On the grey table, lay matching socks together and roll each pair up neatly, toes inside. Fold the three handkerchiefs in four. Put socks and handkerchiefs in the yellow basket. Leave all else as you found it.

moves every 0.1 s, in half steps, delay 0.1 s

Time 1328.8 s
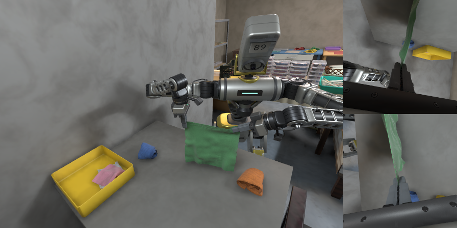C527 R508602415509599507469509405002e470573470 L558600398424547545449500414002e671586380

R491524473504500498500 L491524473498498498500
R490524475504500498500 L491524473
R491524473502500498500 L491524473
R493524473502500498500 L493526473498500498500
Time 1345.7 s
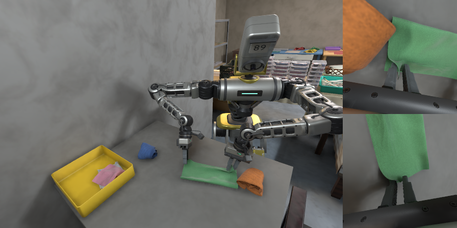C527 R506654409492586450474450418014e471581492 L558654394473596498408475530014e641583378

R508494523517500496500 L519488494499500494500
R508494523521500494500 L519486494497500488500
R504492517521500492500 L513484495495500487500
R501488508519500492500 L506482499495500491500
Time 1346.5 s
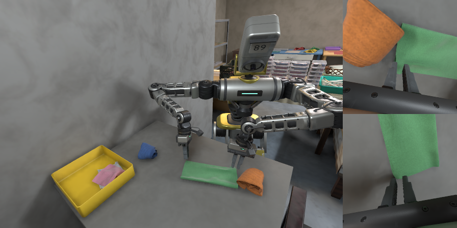C527 R508649416501596472470473408014e471581491 L563648393481598492406484530014e641577378

R500472500511500491500 L500480500496500500500
R502472502511498491500 L500480500494498499500
R500478500509498493500 L500484500
R500488500506500497500 L500490500
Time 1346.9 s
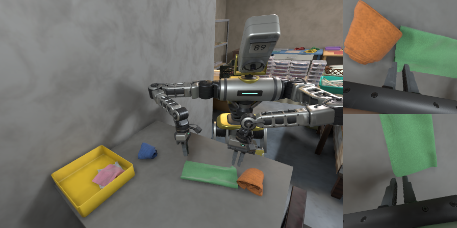C527 R508644415507598480469483406014e470581490 L563643392481598489406486530014e641574378

R500494498
L500498500
hold
hold
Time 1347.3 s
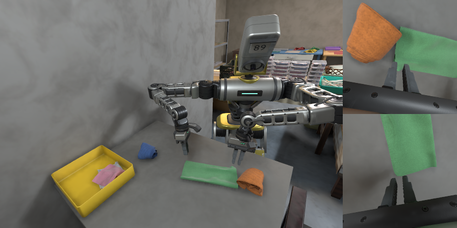C527 R508642415509598483469486406014e470581489 L563642392481598488406486530014e641573379

R498500500500494500532 L504496500498504500500
R496500496502488500500 L508492501496506500500
R495498491504480500500 L514484501494510499500
R495498489504472502500 L518476500492514497500
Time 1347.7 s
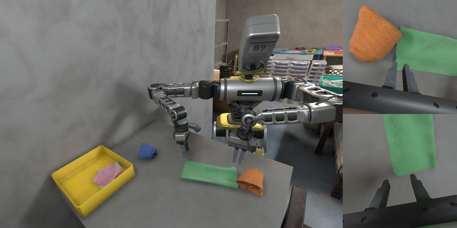C527 R508642415510598484473487405046e470581488 L564641393481597487406486532014e642573379

R493498487504468502500 L520474500492518497500
R493500487504466502500 L522476502492518499500e520476502
R495500485504466502500 L522478500492518499500e522474502
R495500487506466503500 L522480502492518497500
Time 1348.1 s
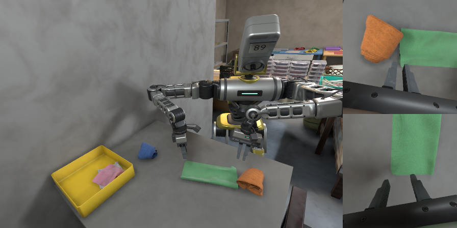C527 R506642412511599490499490401046e469581484 L569635393480597483411490545014e646568379

R495500487504466502500 L522482502492518499500
R497500490504466502500 L522486502492516499500
R499500490504468502500 L522486502492516501500
R499502490504468502500 L522488504492516501500
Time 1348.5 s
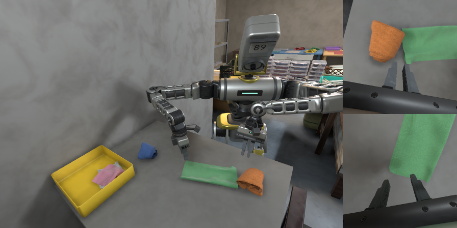C527 R506642410512599496524493403046e469582478 L573632393479596480418494557014e651564379

R499504490502466504500e500496476 L524488504494516501500
R499504490502466504500 L524488502494516501500
R501504488502466504500 L522490502492518501500
R501506490502466502500 L522492504492518501500
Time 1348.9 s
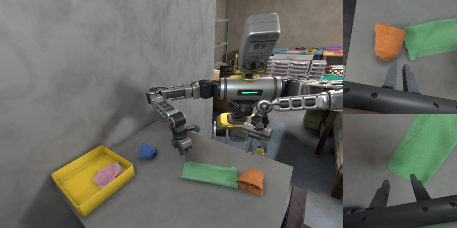C527 R505642407509600500548496412046e469582473 L579629394475594478426496567014e657562379

R501508490502468502500 L522492506494516503500
R503508490502468504500 L522492506494516503500
R503508490502466504500 L522496504494516501500
R501508490502466504500 L522498502494516501500
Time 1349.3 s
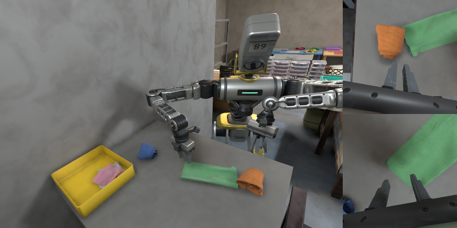C527 R506644405507600504566498425046e470583468 L583627395470592476434498575014e664562380

R501512490502466502500 L520498502494518503500
R503514492500466500500 L520498504496518504500
R501516492500466500500e501498486 L520500506496518504500
R501518492500468500500 L518500506495520506500
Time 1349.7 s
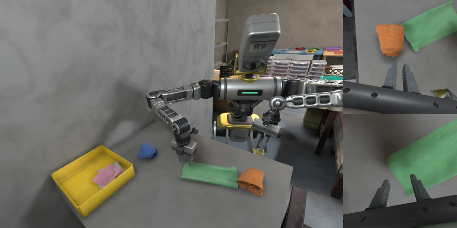C527 R506647403504600506585500447046e471584464 L588627396465591477445500584014e672562382

R501520492500468500500 L518500504497520506500
R503522494500468500500 L518498506497518506500
R501520494500476500500 L514500505498514504500
R500512496500484500500 L508502503500510502500
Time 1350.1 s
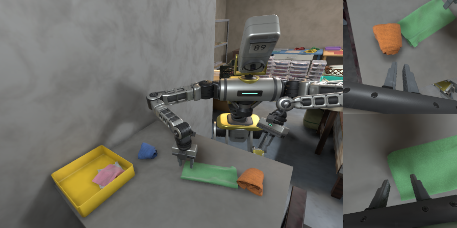C527 R506651402502600507595500468046e471585461 L591627397458588480458501591014e681565385

hold
R500502500
hold
hold
R500502500498500500500
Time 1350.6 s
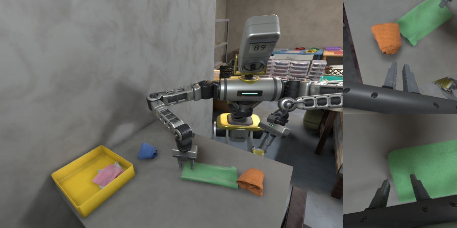C527 R506652401502600507596500473046e471585460 L592627397457588481460500592014e683566386

R500504500496500500500
R500510500492500497500
R500514500490500495500
R500512500492500495500
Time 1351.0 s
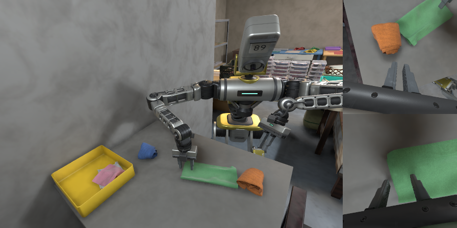C527 R506654401503600503596498473046e471586461 L592627397457588481460500592014e683566386

R500508500494500497500
hold
hold
hold
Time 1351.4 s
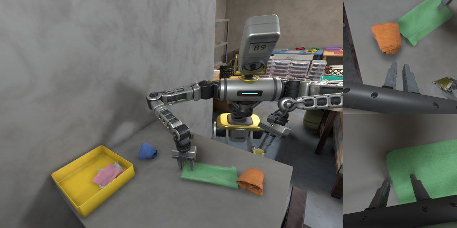C527 R506655401505600500596495473046e471586464 L592627397457588481460500592014e683566386

R500502498
hold
R500504500
R500504500
R500504500
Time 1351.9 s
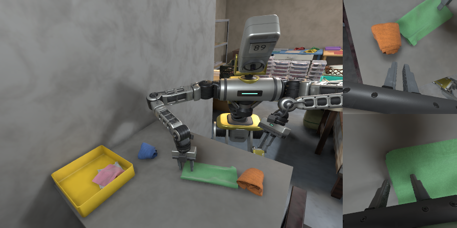C527 R506656401505600500596495473046e471586464 L592627397457588481460500592014e683566386

R500504500
R500506500
R500506500
R500506500
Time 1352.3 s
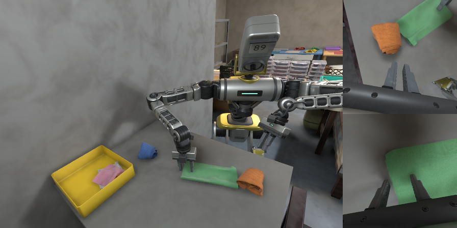C527 R506657401505600500596495473046e471587464 L592627397457588481460500592014e683566386

hold
hold
R500506502500500498497
R500504500
R502504500500500498497
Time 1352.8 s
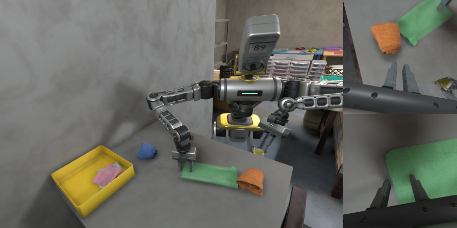C527 R506657401505600500596495473043e471587464 L592627397457588481460500592014e683566386

hold
R502504500500500500497
hold
R504504500500500498497
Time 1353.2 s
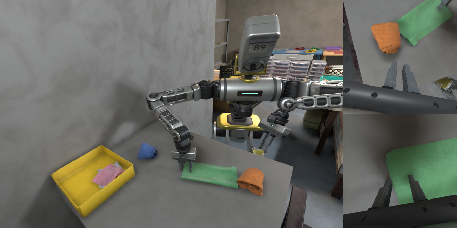C527 R506657401504600500596496472037e471587464 L592627397457588481460500592014e683566386

hold
R504504500500500498497
hold
R504506500500498498497
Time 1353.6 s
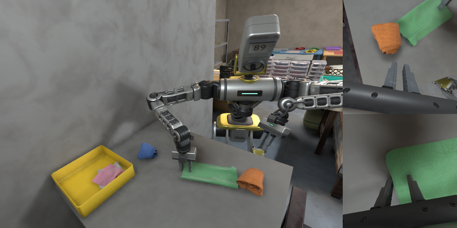C527 R506657401504600499596496472032e471587464 L592627397457588481460500592014e683566386

hold
R502506500500500498497
hold
R504504500500500498497
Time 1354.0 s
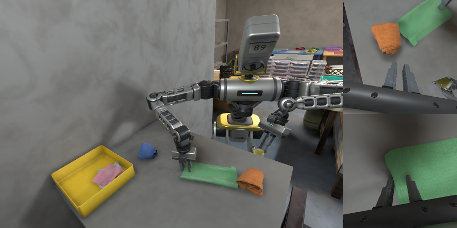C527 R506657401504600499596496472027e471587464 L592627397457588481460500592014e683566386

hold
R502506500502500498497
hold
R502506502500500498497
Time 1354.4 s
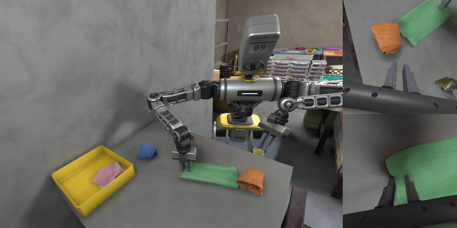C527 R506657401505600500596495472022e471587463 L592627397457588481460500592014e683566386

hold
R502506502500498500497
hold
R500506502502500500497
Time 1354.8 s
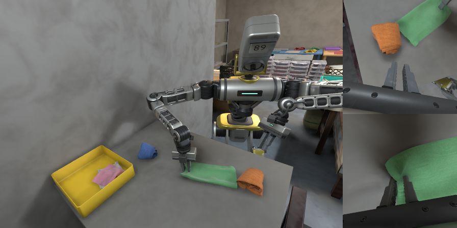C527 R506657401505600499596495473017e471587464 L592627397457588481460500592014e683566386

hold
R500506502502500500497
hold
R498506502502500500497
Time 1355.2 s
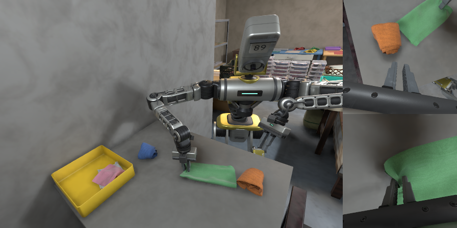C527 R507657401505600499596495473012e471587463 L592627397457588481460500592014e683566386

hold
R498506502500500500497
hold
hold
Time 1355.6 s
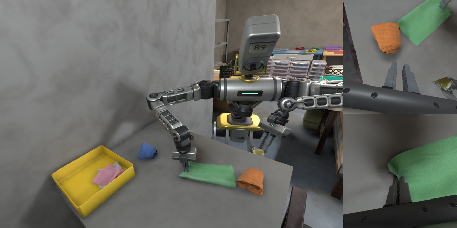C527 R507657401506600499596494473003e471587464 L592627397457588481460500592014e683566386

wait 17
R496504504502500500497
R494502503
R487498505
R483492506502502502505
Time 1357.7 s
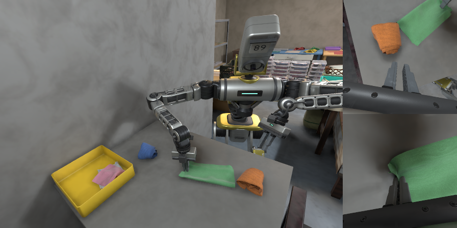C527 R506657401506600500596494473002e471587464 L592627397457588481460500592014e683566386

R483486504502502500500
R485482505500500498500
R485482505500500496500
R487482505500500496500
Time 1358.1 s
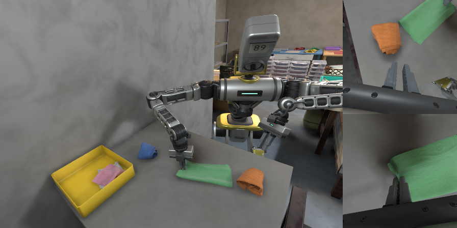C527 R503654402506600500596494472002e470586466 L592627397457588481460500592014e683566386

R488482503498500496500
R490482501498500496500
R492486501
R496492502500500498500
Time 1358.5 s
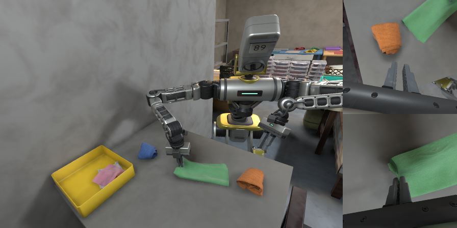C527 R500650403509600500596491472002e470584470 L592627397457588481460500592014e683566386

hold
hold
hold
R500496500
R502490498500498500500
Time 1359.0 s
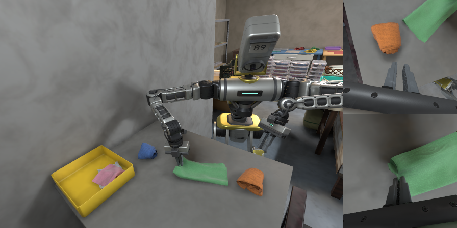C527 R500649403510600500596490472002e470584470 L592627397457588481460500592014e683566386

R506484499498496500500
R510478497498494500500
R512476497498494498500
R514476497500494498500
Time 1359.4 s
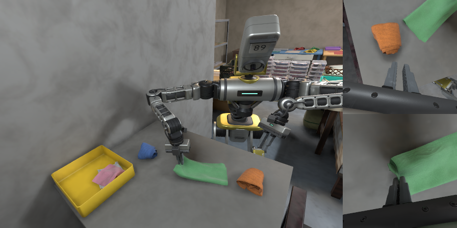C527 R501646403510600499596490475002e470584470 L592627397457588481460500592014e683566386

R515478495
R517478494500498502500
R519478496500500504500
R519480496502500504500
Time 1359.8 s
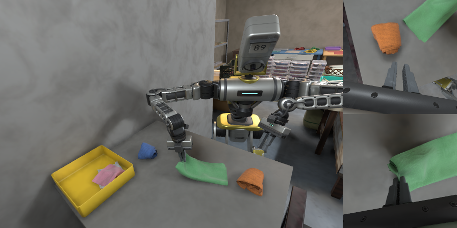C527 R504641402510599499597490478002e470583468 L592627397457588481460500592014e683566386

R521482494
R521484494502500502500
R523486494500500504500
R523488494500500504500
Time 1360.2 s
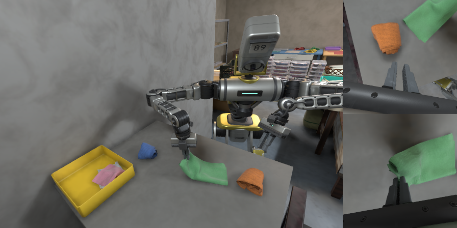C527 R508637401508600500597492477002e470582464 L592627397457588481460500592014e683566386

R525488492501500506500
R527490493503500506500
R527492493501500506500e507490469
R527496493501500506500
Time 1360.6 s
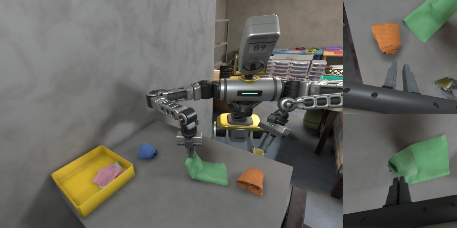C527 R513634399504600501597496477002e471582458 L592627397457588481460500592014e683566386

R527498493501500508500
R527502493503500510500
R527502493503500512500
R527504493503500512500
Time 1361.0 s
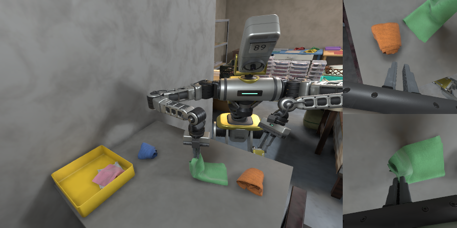C527 R519634398497600502597503477002e474581451 L592627397457588481460500592014e683566386

R525506492503498512500
R525508494503498512500
R525508494503500512500
R525510494503500514500
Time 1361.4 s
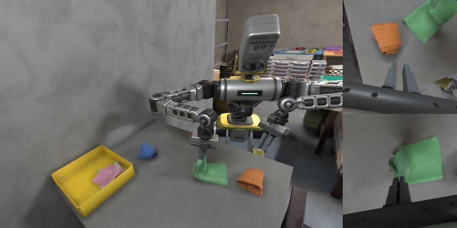C527 R525635396488599504597513478002e478581442 L592627397457588481460500592014e683566386

R525512494505500515500
R525512494503500512500
R519508496501500510500
R510506497501500506500
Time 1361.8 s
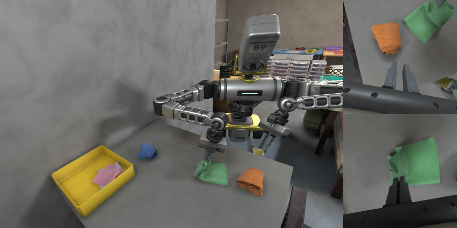C527 R530637395478597507595523478002e483581433 L592627397457588481460500592014e683566386

hold
hold
hold
hold
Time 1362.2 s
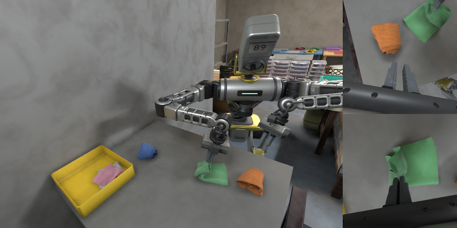C527 R532638395475597507594526478002e485582431 L592627397457588481460500592014e683566386

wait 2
R504502500
R506504499500500502500
R512508499502500504500
R516510498502500504500
R519512496502500504500
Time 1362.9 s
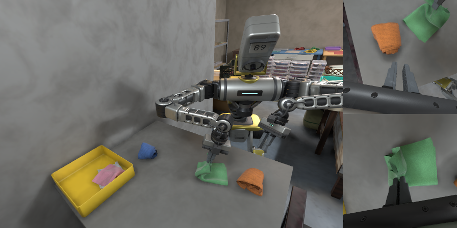C527 R533639394474596508594527478002e486582429 L592627397457588481460500592014e683566386

R517512496
R516512498502500504500
R516512498502500504500
R516514498500500504500
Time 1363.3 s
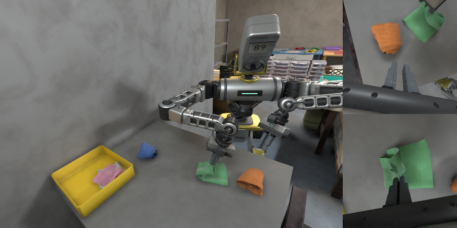C527 R537641394472595509593530479002e490583425 L592627397457588481460500592014e683566386

R515514495
R515516495500500502500
R515516495
R512516497
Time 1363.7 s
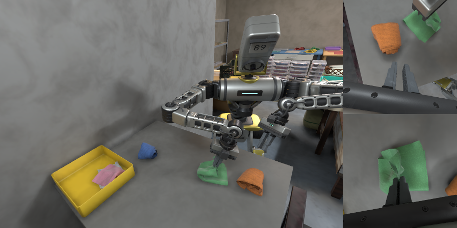C527 R540645393469595509592532479002e494585422 L592627397457588481460500592014e683566386

R512516497
R514516497502500502500
R512516497
R512516497
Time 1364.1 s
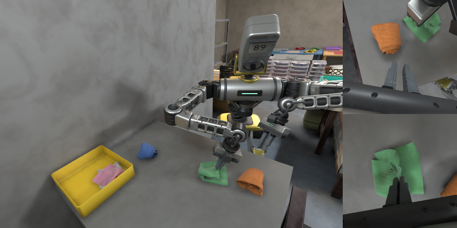C527 R543648392469595509592533479002e496587420 L592627397457588481460500592014e683566386

R512516497
R510512497
R506506499
R502502500
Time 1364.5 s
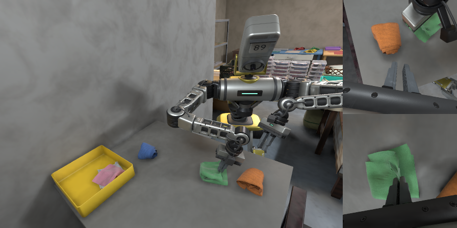C527 R545651392468594509592533479002e499589418 L592627397457588481460500592014e683566386

hold
hold
R500502500
R502502498e500492498
R506504497
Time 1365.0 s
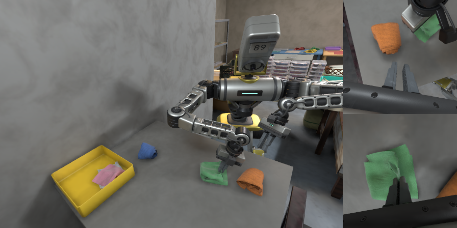C527 R546652392468594509592533479002e499589418 L592627397457588481460500592014e683566386

R510506497
R510508499498500500500
R510508497
R508506499500500498500
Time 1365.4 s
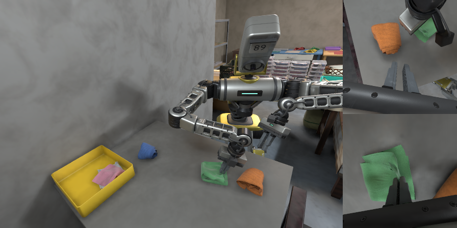C527 R548653391468594509592533479002e501589417 L592627397457588481460500592014e683566386

R504502498
hold
hold
R500500500
R500500500500500500513
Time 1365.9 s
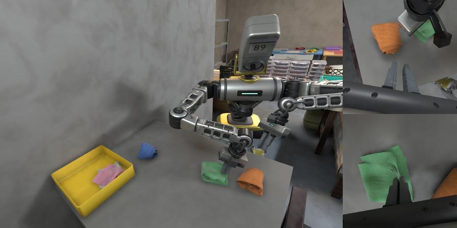C527 R549654391469595509592532479002e501589416 L592627397457588481460500592014e683566386

hold
R500498500500500502500
hold
R500498500
